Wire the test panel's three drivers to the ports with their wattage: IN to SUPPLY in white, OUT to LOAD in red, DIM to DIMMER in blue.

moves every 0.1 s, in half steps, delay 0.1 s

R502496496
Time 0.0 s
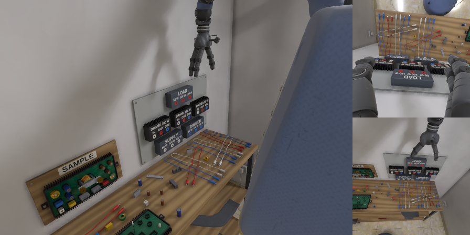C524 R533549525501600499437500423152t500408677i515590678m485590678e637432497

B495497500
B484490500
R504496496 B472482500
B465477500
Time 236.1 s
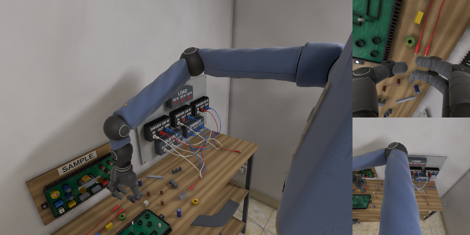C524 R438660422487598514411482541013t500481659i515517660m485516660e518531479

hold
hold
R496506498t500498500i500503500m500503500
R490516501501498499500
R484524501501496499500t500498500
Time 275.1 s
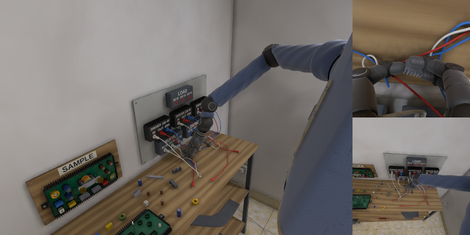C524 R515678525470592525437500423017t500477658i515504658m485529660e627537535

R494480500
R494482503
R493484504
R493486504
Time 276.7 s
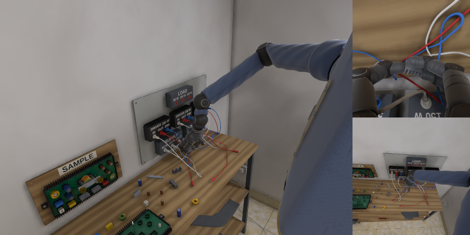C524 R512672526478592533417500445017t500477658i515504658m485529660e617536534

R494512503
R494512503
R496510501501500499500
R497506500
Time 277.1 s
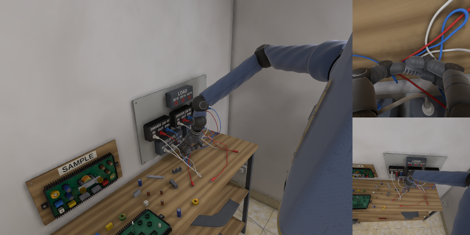C524 R511675527478592532416499446017t500477658i515504658m485529660e616537534

hold
hold
R500496497
hold
R506492495500498500500
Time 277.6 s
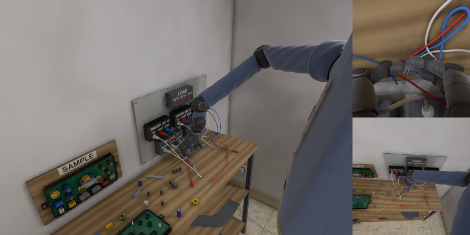C524 R511676527478592533416499446017t500477658i515504658m485529660e615538534

R512486489500494500500
R516482488500492500500
R515478486500490500500e520484501
R512478489501488499500e521484505
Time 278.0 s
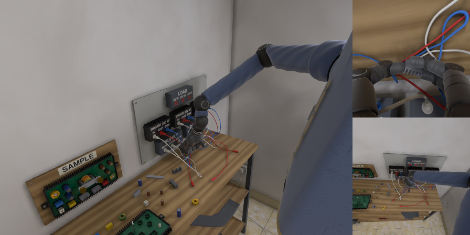C524 R514673525476592532419499441017t500477658i515504658m485529660e619535535

R512478492501488499500
R510478493499488499500
R506474495499490499500
R506476495500492500500
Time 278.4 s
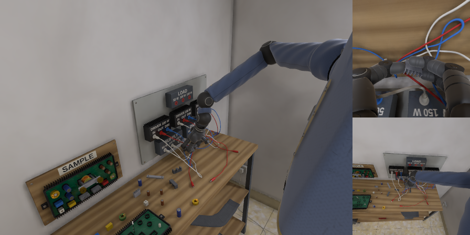C524 R515669525475592530424500435017t500477658i515504658m485529660e623533535

R504480496500494500500
R503486497
R500492497
hold
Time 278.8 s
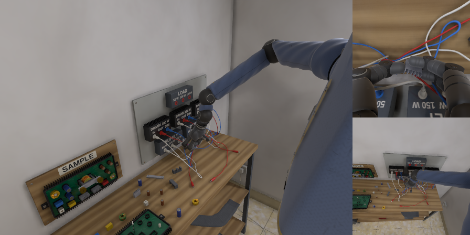C524 R516666524474592528426500433017t500477658i515504658m485529660e626532535

hold
R494504500505492506500
R489510502510484510500
R488512505511484512500
R490510507510486510500
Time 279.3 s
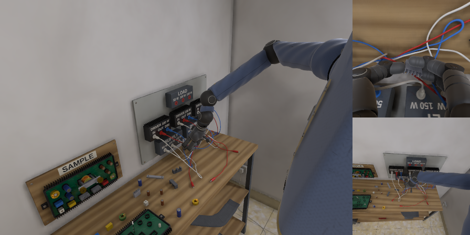C524 R515667525469590530430500429017t500477658i515504658m485529660e629533535

R488508508510488510500e523510501
R487508509508492509500e513510499
R487508509504494507500
R487508509501494504500
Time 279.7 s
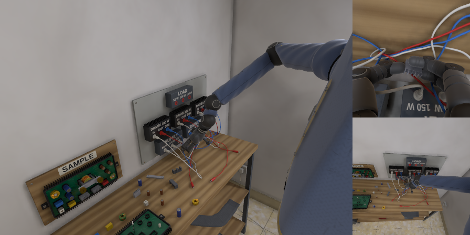C524 R512670527460586533436500423017t500477658i515504658m485529660e632536535

R490512510501494501500
R491514505500496500500
R496516501496500496500
R497516500493504493500
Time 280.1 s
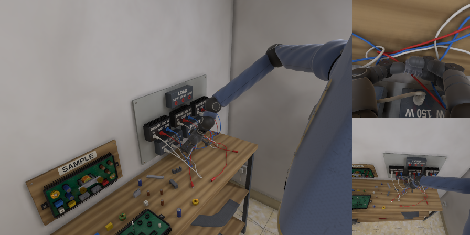C524 R509673529458585532439500421017t500477658i515504658m485529660e631538535

R499510499
hold
R503500500499500499500
R501500499
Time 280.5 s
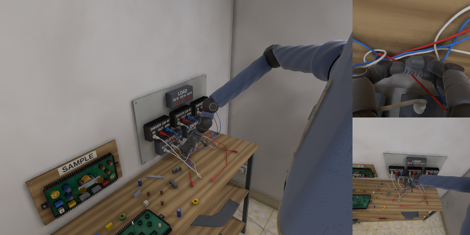C524 R509675529461587530438500422017t500477658i515504658m485529660e629538535

hold
R501498499501500501500
R503490494504498504500
R505482490508494509500
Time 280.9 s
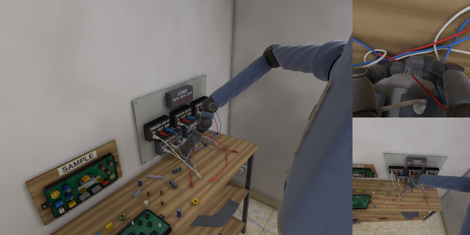C524 R509675530461587530438500422017t500477658i515504658m485529660e629538535

R502482487507492510500
R498486486505494509500
R489492483504496507500
R485494478503494506500e493500498
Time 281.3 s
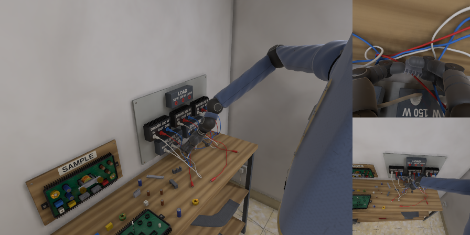C524 R509672527454583533442500419017t500477658i515504658m485529660e634539535

R489496483e494500500
R496494493
hold
hold
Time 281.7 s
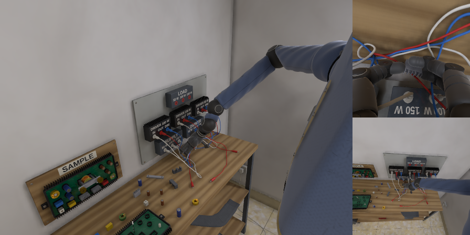C524 R507672525452582532443499418017t500477658i515504658m485529660e633539535

hold
hold
R500498494504508504500
R502498493510516510500
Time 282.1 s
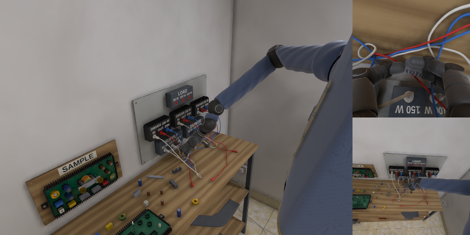C524 R507672525452581533443499418017t500477658i515504658m485529660e633539535

R502498490512520513500
R502496490512520513500
R500500492512520513500
R500500492514520515500
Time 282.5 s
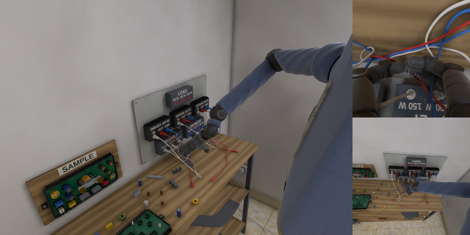C524 R507672524451573548430500428017t500477658i515504658m485529660e632545534

R500502492515520513500
R500502492514518512500e470524495
R500502494508512506500
hold
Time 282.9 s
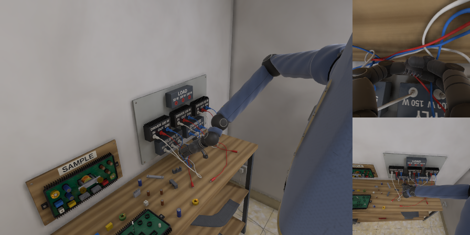C524 R507673524452565559422500437017t500477658i515504658m485529660e628550534

R502498496501500501500
hold
hold
hold
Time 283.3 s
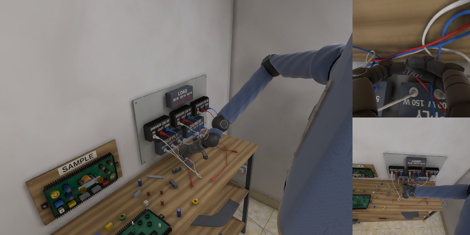C524 R508673524452564560422499438017t500477658i515504658m485529660e627550534

R493502501
R488508505
R491514505497500497500
R497516503495500494500
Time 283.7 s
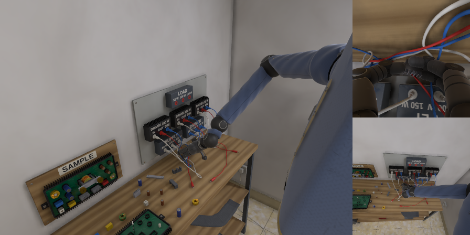C524 R506675525452565559422499437017t500477658i515504658m485529660e626551533

R500514500492500491500
R499510499488500490500
R500506500484498485500
R501504501481498482500
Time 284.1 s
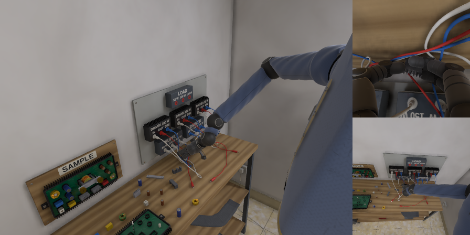C524 R506678525455572554422499437017t500477658i515504658m485529660e627553533

R501502501486500485500
hold
hold
hold
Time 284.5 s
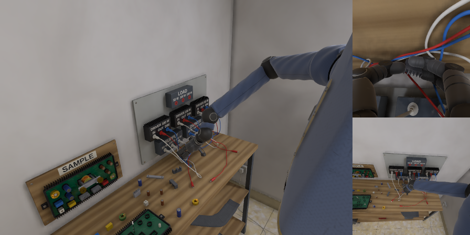C524 R506678525460579547423499436017t500477658i515504658m485529660e626552533

R506500500493496493500
R510500499488494487500e497484503
R513500499486494485500e494482503
R510500499486492485500e493484501
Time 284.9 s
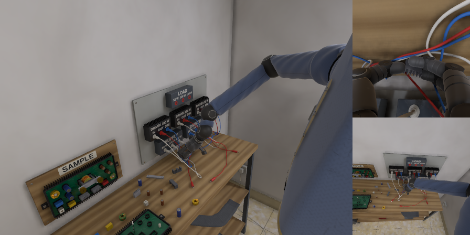C524 R508679525463583541425499434017t500477658i515504658m485529660e627551533

R510500499486492485500
R513500499488492487500
R514500501491492487500
R513500502492492488500
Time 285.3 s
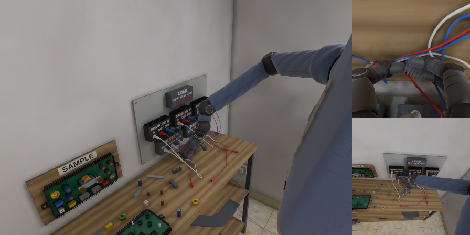C524 R511679525470590530430500429016t500478657i515504658m485529660e626547534

R508500500493494493500
hold
hold
hold
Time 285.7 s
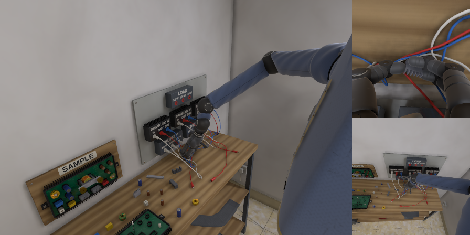C524 R512679525471592526431499427016t500478657i515504658m485530660e627546534

R497500500
R496500504
R497502506
R497504506
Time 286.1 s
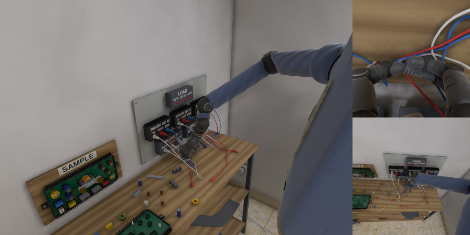C524 R511679526472592526431500427016t500478657i515504658m485530660e626546534

hold
hold
hold
R504500504
R505500509501500499500
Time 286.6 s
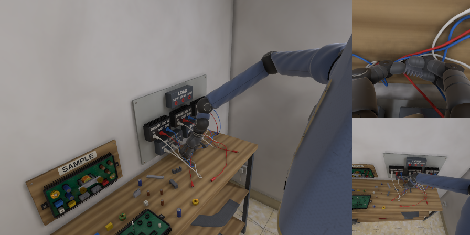C524 R511679526471592526431500427016t500478657i515504658m485530661e626546534

R504500510
R503502506
R503504503
hold
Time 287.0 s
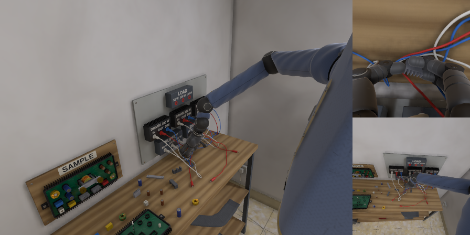C524 R511679528472592527431500427016t500478657i515504658m485530661e627546534

hold
hold
R500496497
hold
